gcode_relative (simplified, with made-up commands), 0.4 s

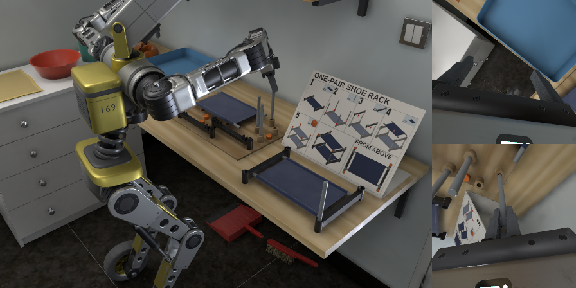R 585 -58 177, 28 -21 -94, 61 80 0, 11. L 344 593 262, 18 23 -96, 55 -83 -10, 110. Base. Camera -345 -1169 859, 43 72 -55, 85 -52 -1

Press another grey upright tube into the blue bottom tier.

T1 G91 G1 X-16.7 Y-25.0 Z45.5 A0.1 B0.0 C-1.1 S0.0
